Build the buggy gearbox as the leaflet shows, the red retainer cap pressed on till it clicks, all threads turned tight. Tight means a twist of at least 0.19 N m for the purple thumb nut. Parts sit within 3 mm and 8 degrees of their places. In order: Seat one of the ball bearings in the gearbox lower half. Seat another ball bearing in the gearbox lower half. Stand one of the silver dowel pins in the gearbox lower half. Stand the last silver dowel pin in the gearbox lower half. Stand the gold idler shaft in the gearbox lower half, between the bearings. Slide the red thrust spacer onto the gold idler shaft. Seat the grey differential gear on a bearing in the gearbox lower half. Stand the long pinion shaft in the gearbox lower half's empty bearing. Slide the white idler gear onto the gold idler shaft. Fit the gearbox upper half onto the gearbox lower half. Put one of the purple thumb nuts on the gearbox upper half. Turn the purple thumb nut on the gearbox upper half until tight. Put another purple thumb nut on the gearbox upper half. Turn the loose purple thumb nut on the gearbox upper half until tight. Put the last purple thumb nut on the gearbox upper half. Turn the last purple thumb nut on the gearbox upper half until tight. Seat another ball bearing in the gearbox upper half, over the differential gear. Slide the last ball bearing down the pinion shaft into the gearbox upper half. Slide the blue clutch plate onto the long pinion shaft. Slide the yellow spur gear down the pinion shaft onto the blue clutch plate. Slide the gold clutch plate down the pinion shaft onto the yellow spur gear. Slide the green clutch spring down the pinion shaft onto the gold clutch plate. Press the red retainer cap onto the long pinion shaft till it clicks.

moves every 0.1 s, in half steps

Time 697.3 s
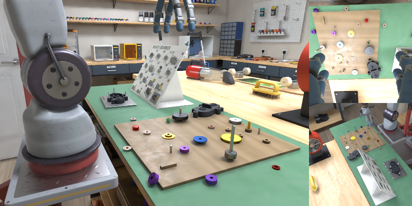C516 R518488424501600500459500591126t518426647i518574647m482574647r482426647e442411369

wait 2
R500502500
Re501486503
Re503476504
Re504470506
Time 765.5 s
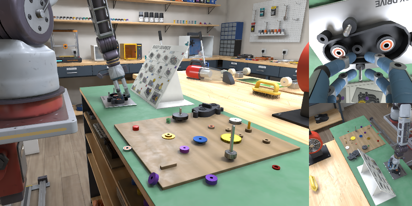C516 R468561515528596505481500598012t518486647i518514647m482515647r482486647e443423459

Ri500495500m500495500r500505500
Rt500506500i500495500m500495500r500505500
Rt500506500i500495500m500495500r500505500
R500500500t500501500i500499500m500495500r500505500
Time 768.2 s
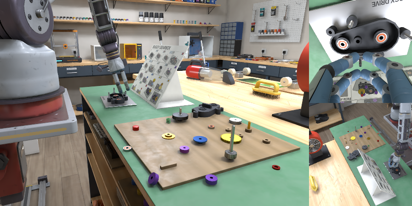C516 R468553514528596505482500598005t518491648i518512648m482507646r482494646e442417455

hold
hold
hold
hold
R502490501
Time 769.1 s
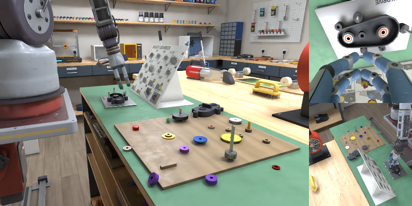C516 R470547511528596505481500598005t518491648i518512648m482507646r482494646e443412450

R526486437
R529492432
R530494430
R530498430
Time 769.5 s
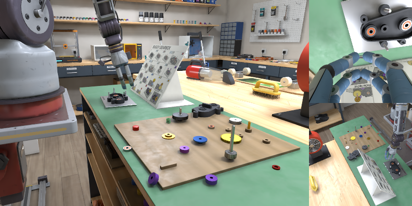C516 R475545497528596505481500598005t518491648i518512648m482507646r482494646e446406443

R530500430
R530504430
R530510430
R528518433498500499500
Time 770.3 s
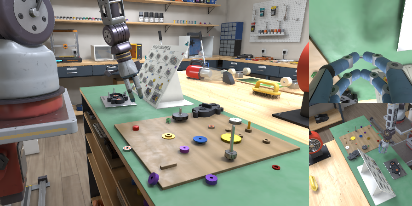C516 R487554471528596505481501598005t518491648i518512648m482507646r482494646e457405438

R503552486
R500540496
R500528500
R500516500
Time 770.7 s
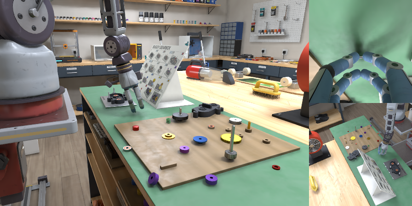C516 R487563469528596505481501598005t518491648i518512648m482507646r482494646e460411444

R500510500
hold
R502502501
hold
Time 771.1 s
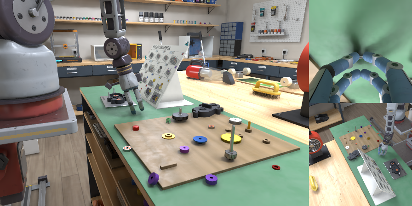C516 R487564469528596505481501598005t518491648i518512648m482507646r482494646e460412445

hold
hold
R500502500
hold
hold
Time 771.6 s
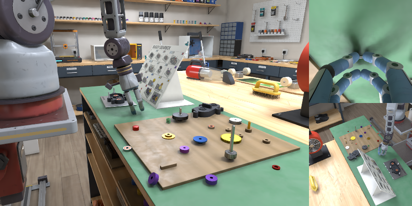C516 R487564469528596505481501598005t518491648i518512648m482507646r482494646e461413445

Rr500503499
Rt500503498i500494498m500500499r500500499
Rt500497498i500500498m500505500r500495500
Rt500494499i500503499m500509501r500491501
Rt500494499i500505499
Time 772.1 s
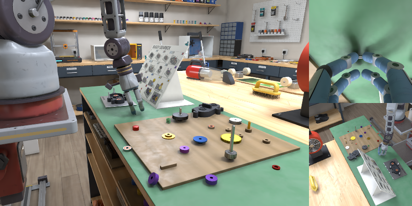C516 R487564469528596505481501598008t518488646i518512646m482511646r482490646e461413445

Rt500496500i500504500
hold
hold
Rr500499500
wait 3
R500498500
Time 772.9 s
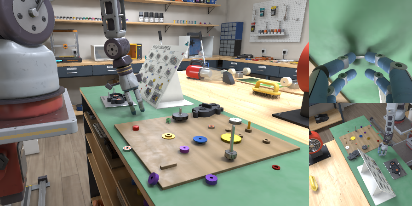C516 R487564469528596505481501598015t518484646i518516646m482516647r482484647e461413445

R500486500
R500472500
R500460500
R500458500
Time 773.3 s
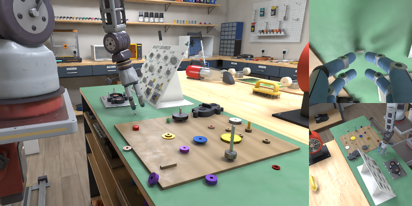C516 R487558469528596505481501598015t518484646i518516646m482516647r482484647e459409442

R500472500
R500490500
hold
hold
Rt500497501i500503501m500503501r500497501
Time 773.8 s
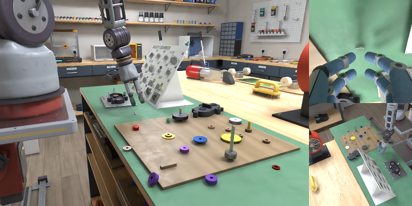C516 R487556469528596505481501598015t518484646i518516646m482516647r482484647e458406439

Rt500483505i500517504m500517504r500483504
Rt500463506i500537505m500537505r500463505
Rt500454501i500548500m500549500r500451500
Rt500462496i500542496m500542496r500458496
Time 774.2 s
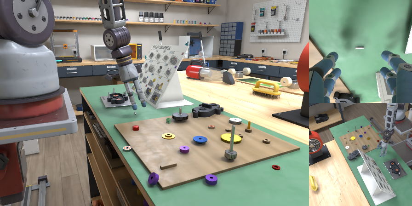C516 R487556469528596504481501598083t518449652i518548652m482549652r482451652e458406439

Rt500476494
Rt500488496
hold
Rr500499499
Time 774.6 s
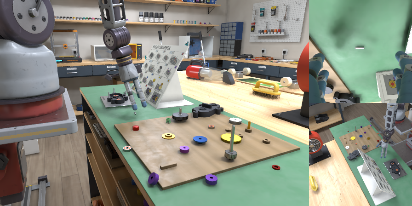C516 R487556469528596504481501598126t518425646i518573647m482573647r482427647e458406439

Rt501500500
R501496498500508500500t500510500i500497499m500497499r500503499
R502490496500520500500t500513501i500494500m500494500r500506500
R505488494501538498500t500512500i500491500m500491500r500509500
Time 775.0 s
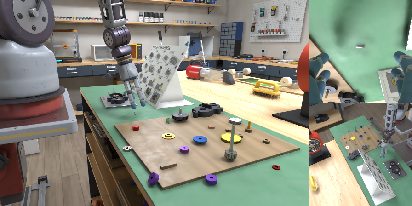C516 R488554469528596502491501600117t518436647i518569647m482569647r482431647e458405439

R508492488499560497500t500508500i500490500m500490500r500510500
R508500484499578497500t500506500i500489500m500490500r500511500
R504508482498590495500t500505500i500489500m500490500r500511500
R501514485498596495500t500504500i500489500m500490500r500511500
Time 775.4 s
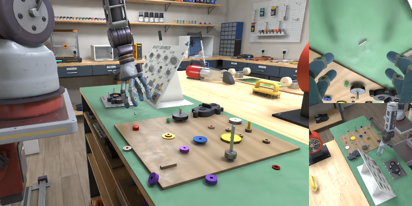C516 R489555465527595485548500588095t518444647i518555647m482556647r482445647e458407440

R496516489497598496500t500505500i500489500m500490500r500511500
R495514493497594496500t500506500i500489498m500490500r500511498
R495514496497586496500t500507499i500489493m500490495r500511493
R495514497496572498500t500508499i500489489m500489491r500511489
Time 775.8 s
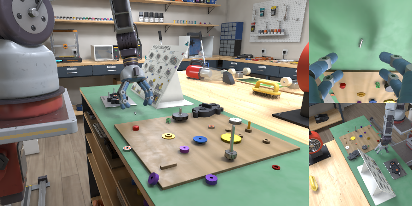C516 R487558463514594470591500540073t518451647i518540643m482543645r482459643e461413445

R496514498498554499500t500508497i500490486m500490487r500511486
R496510498498534499500t500508494i500490490m500490488r500510490
Rt500508491i500490495m500490492r500510495
Rt500509488i500490498m500490496r500510498
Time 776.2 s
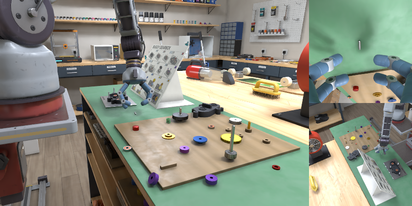C516 R487559463507594466598500520049t518463639i518528631m482529631r482472631e464415446

R500500500500500500500t500510490i500490500m500490499r500511500
Rt500509494i500489500m500490500r500511500
Rt500507498i500495500m500489500r500505500
Rt500506500i500494500m500495500r500505500
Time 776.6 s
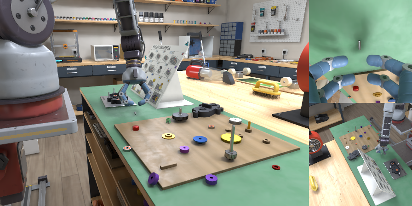C516 R487559463507594466598500520028t518473631i518518631m482517631r482483631e464416446

Rt500505500m500495500r500503500
Rt500506500r500503500
Rt500506500
Rt500506500
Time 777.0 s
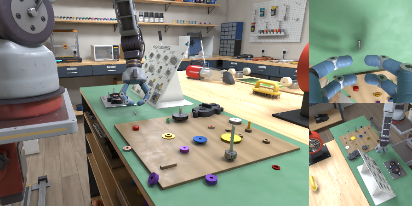C516 R487559463507594466598500520018t518481631i518515631m482514631r482486631e464416446

Rt500506500
Rt500501499i500498499m500498499r500502499
Rt500501498i500496498m500496498r500504498
R500508500t500500499i500499499m500499499r500501499
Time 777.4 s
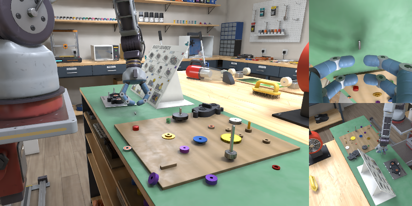C516 R487560463507594466598500520012t518484630i518512630m482512630r482488630e464416446

R499524497t500502500i500501500m500501500r500499500
R499536497t500502501r500498501
R499538497
R500530500
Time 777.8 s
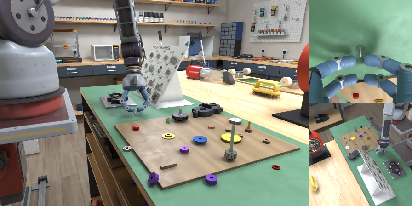C516 R486567462507594466598500520011t518486631i518514630m482513630r482486630e466420450

hold
R500504500
hold
hold
R500502500
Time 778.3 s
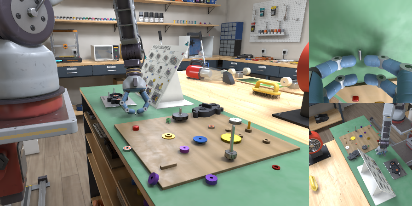C516 R486568462507594466598500520011t518486631i518514630m482513630r482486630e466421451

hold
R500502500
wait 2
Rt500504500i500497500m500497500r500503500
Rt500505500i500496500m500496500r500505500
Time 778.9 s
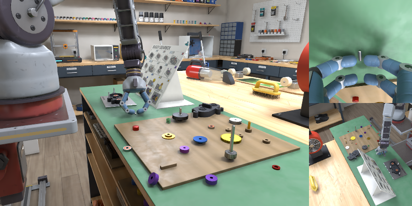C516 R486568462507594466598500520008t518488631i518513630m482512630r482488630e466422451

Rt500505500i500495500m500496500
Rt500504500i500495500m500496500r500505500
Rt500504500i500495500m500496500r500505500
Rt500504500i500495500m500496500r500505500
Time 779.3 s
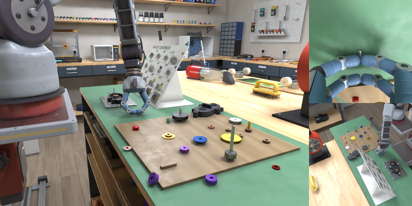C516 R486568462507594466598500520000t518492631i518509631m482508630r482493631e466422451

Rt500500499i500499499m500499500r500501500
Rt500501498i500496497m500498499r500502498
Rm500498498
Rt500503498i500495498m500497498r500503498
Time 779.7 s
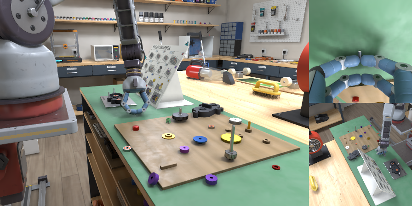C516 R486568462507594466598500520000t518492631i518508631m482507630r482494630e466422451

hold
hold
hold
hold
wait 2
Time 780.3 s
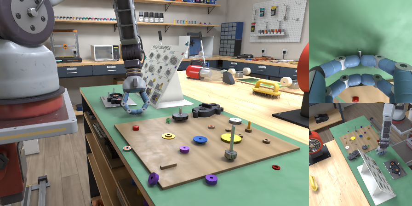C516 R486568462507594466598500520000t518492631i518508631m482507630r482494630e466422451

hold
R500498500
R500492500
R500486500
R500484500
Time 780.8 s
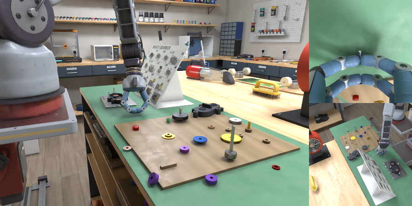C516 R486567462507594466598500520000t518492631i518508631m482507630r482494630e466420450

R500486500
R500486500
R500484500
R500484500
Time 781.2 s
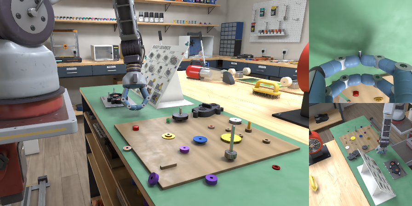C516 R486563462507594467598500520000t518492631i518508631m482507630r482494630e465418448

R500488500
hold
hold
hold
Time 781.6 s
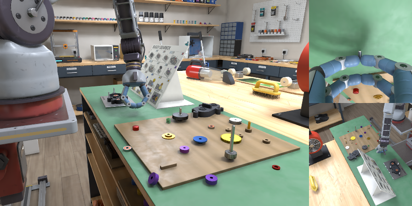C516 R486562462507594466598500520000t518492631i518508631m482507630r482494630e465417448

R499496497502516501500
R501492494504534502500
R502492487506558501500
R501496485507578499500
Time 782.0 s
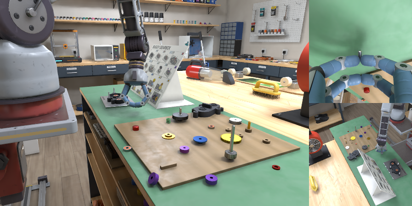C516 R486561460497595469599500490000t518492631i518508631m482507630r482494630e468416445

R500500487508594497500
R499500488508600497500
R498500490507604495500
R499500493508604493500
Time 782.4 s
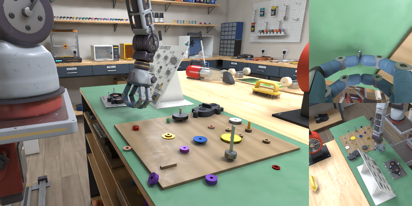C516 R485561459482597483567500426000t518492631i518508631m482507630r482494630e474414439

R500500496506602492500
R502500496504602491500t500503499i500495496r500503499
R504500500503604490500
R506502501501604489500
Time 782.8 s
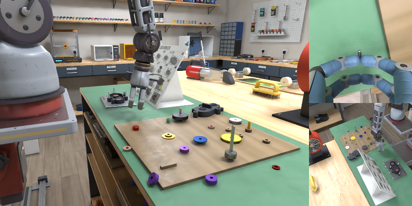C516 R486561459482598501498500400000t518492631i518508631m482507630r482494630e477411434

R508502502498602490500
R509502500497600492500
R512500497502592501500
R515498496507584508500
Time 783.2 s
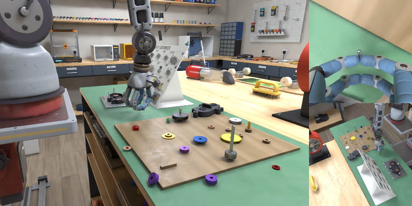C516 R488561459488599511434501425000t518491632i518508630m482507630r482494630e477409431

R512498493513566515500
R508500493519544516500
R509500491523528516500
R508498493524522514500
